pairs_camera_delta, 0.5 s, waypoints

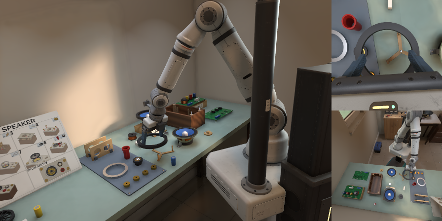R -62 130 1094, -16 82 55, 74 -27 62, 96. Base. Camera 1394, -8 -94 -33

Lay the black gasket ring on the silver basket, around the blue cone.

position x=+95 y=-34 z=+73 rotation rx=+1.3 ry=+13.5 rz=+4.7 grip=+3
